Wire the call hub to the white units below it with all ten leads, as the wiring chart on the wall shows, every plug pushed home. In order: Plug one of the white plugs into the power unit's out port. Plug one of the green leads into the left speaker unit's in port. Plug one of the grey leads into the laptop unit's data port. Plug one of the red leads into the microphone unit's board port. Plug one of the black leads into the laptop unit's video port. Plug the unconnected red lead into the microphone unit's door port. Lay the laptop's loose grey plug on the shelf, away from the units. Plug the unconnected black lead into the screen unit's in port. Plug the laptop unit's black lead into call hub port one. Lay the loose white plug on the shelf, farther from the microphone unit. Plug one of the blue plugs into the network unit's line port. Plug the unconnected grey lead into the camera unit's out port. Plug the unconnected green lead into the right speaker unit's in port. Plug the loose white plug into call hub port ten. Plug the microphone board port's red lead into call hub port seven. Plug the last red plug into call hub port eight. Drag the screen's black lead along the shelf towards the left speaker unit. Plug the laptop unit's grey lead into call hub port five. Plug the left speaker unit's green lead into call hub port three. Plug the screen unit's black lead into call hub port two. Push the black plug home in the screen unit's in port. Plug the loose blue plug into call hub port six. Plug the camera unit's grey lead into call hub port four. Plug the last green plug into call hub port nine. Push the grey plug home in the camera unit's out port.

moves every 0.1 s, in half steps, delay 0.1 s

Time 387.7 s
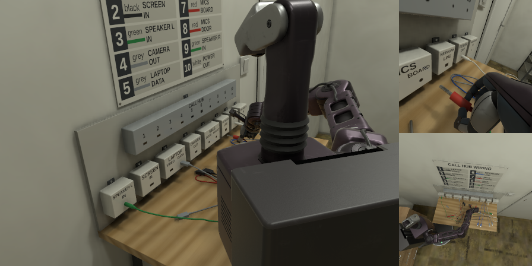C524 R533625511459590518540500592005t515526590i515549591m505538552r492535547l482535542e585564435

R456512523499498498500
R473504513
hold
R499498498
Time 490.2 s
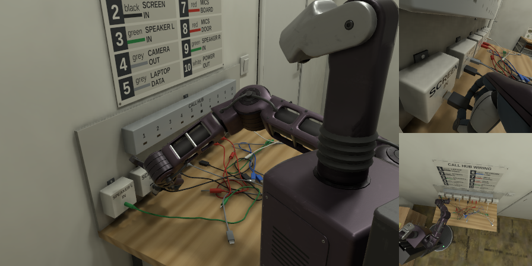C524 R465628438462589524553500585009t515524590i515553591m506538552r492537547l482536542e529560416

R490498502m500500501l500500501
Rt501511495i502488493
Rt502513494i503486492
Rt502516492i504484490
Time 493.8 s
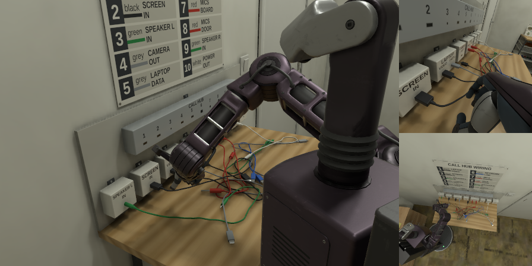C524 R480617428456586525552502586017t513519591i514560591m506536562r492534555l482533549e538542416

hold
hold
B502497500
B508487500
B516473500
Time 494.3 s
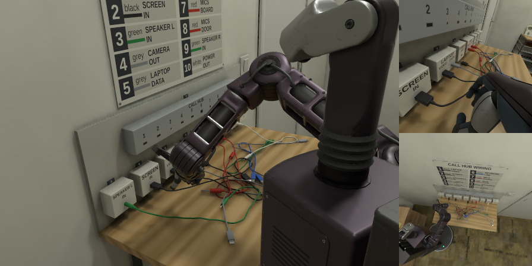C524 R480617429456586524552502586017t513519591i514560591m506536562r492534556l482533550e539542416

R505502506500500500500 B523460500
B528452500
B530450500
B528454499
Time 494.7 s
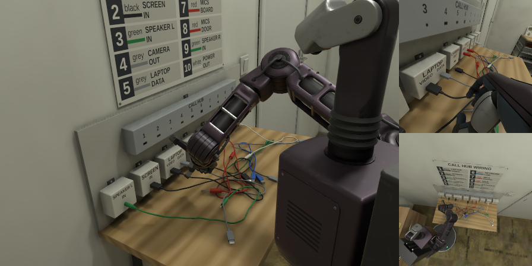C524 R491617445456586525552502585017t513519591i514560591m506536562r492534556l482533550e548542430

B523462499
B516474500
B507488500
hold
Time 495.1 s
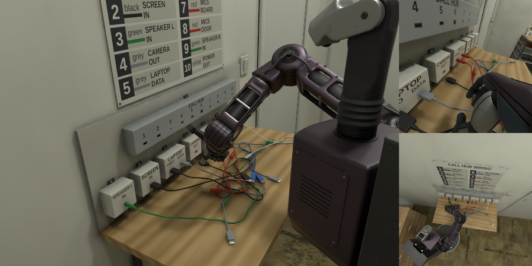C524 R500617460456586524552502585017t513519591i514560591m506536562r492534556l482533550e557542446

hold
hold
hold
hold
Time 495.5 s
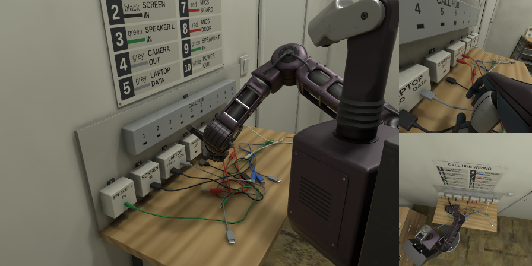C524 R499617459456586525552502585017t513519591i514560591m506536562r492534556l482533550e558542446

hold
hold
R499500498
R497502517
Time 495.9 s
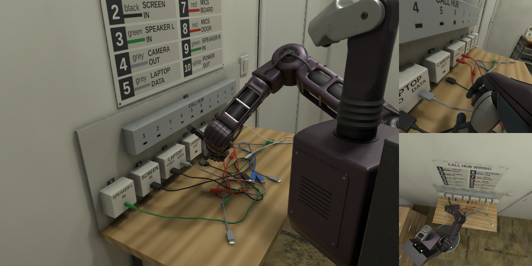C524 R500617459456586525552502585017t513519591i514560591m506536562r492534556l482533550e558542446

R497508559497498499500
R503518614496498495500
R519526652497496495500
R535528654501496493500e555546545
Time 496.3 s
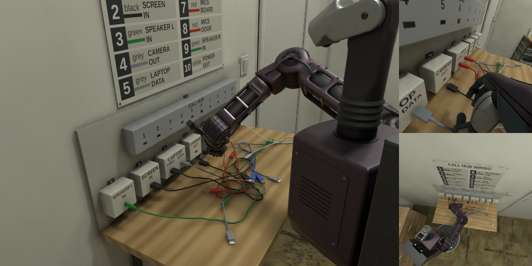C524 R499619470457587523551503586017t513519591i514560591m506536562r492534556l482533550e561545450

R537520615504496494500e545538534
R523510558503498496500
R507500514
hold
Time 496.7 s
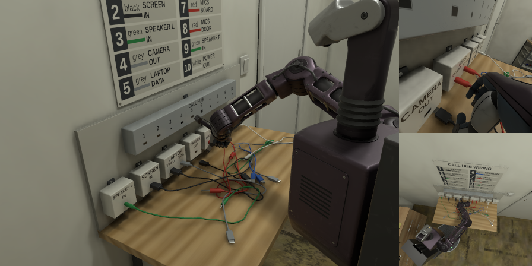C524 R506623494460589522549501587017t513519591i514560591m506536562r492534556l482533550e570552457

hold
hold
hold
hold
hold
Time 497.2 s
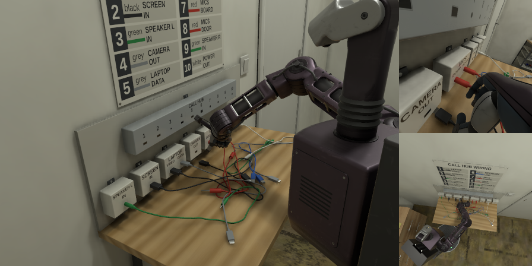C524 R506623494460589522549500587017t513519591i514560591m506536562r492534556l482533550e570552457

R501498497
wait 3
R493514499500502500500e495522504
R488530503500504500500e488542508
R485546505499506498500e480552505
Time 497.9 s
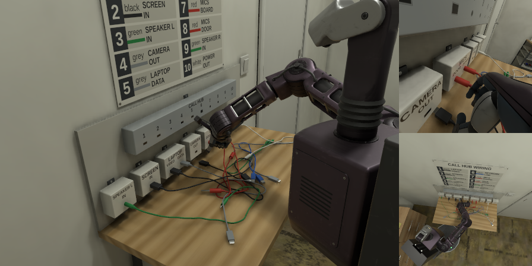C524 R505625494460589522550501587017t513519591i514560591m506536562r492534556l482533550e570553457

R484550508502506499500
R481552507502506499500
R483548506502506499500
R488542503500504500500
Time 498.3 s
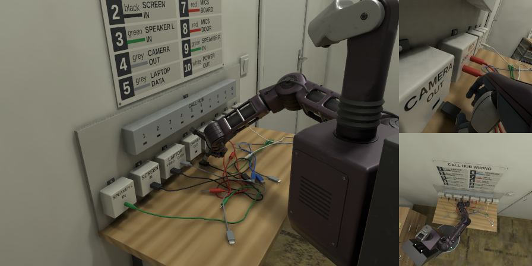C524 R502635497462589524554500584017t513519591i514560591m506536562r492534556l482533550e565563457

R494532501
R496524502
R498518501
R499510498e501516502
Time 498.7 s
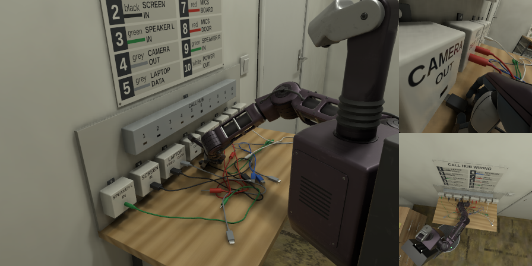C524 R501642498462589525555500584017t513519591i514560591m506536562r492534556l482533550e562569457

R499504498
hold
hold
hold
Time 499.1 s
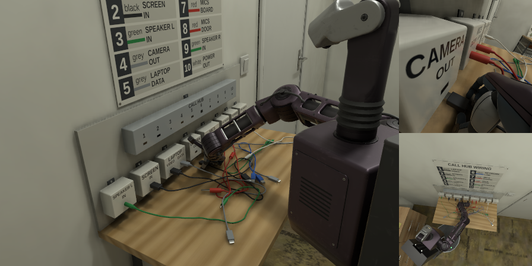C524 R500643498462589525555500584017t514519590i514560591m506536562r492534556l482533550e562572457

hold
Rt501499500
Rt501505500i500495500
hold
Ri500495500
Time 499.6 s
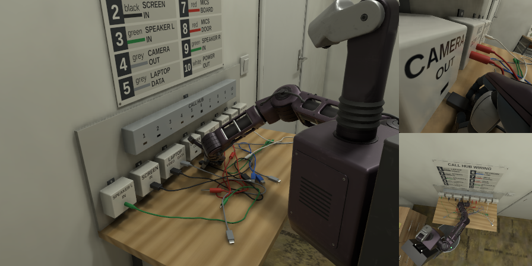C524 R501643498462589525555500584014t514520590i514558591m506536562r492534556l482533550e562572457

Ri501495500
Ri501495500
Rt500502499i501496499
Rt501513494i503487493m500500498r500500498l500500498
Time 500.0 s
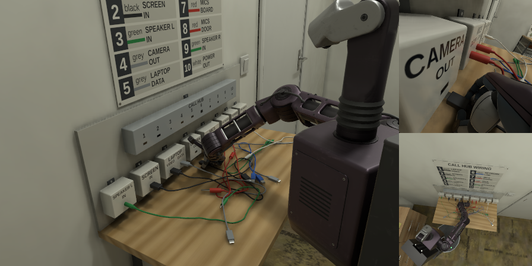C524 R501643498462589525555500584010t515523591i515553592m506536562r492534556l482533550e562572457

Rt502522489i504480487m500500497
R502496495t502517492i502484490r500500497l501500498
R515492484t501512495i500488494m500500497l501501498
R531486472501502502500t501512495r500500498
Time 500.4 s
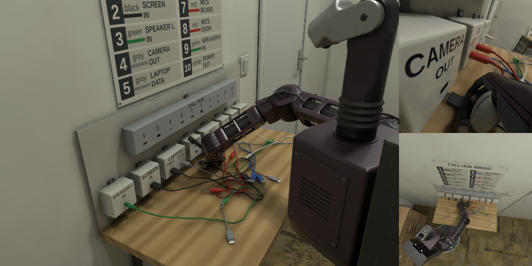C524 R501643497462589525555500584009t515524591i515553592m506536559r492534553l482533548e562571457

R545468463m500500497r500500498l500500498
R546446462t501513494i501486493r500500498l500500498
R533420471t501516493i501484491m500500497r500500498
R516408483t502518491i503482489r500500498l500500498
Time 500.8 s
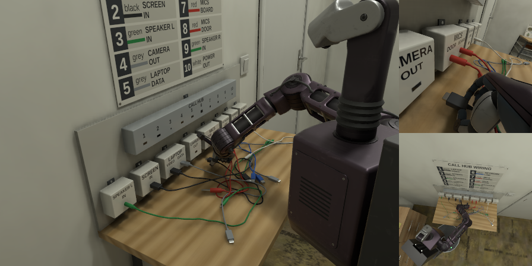C524 R508637491462589525556500583008t514524591i516553592m506537556r492534551l482534546e569564459

R515424486t502520489i504480487m500500498r500500498e521434492
R521452483t503523487i504478485m500501499r500501498l500501498e513444490
R516478488t503522487i505479485m500501499e505464491
R508492494t502518491i503482489m500501499r500501498e502484495
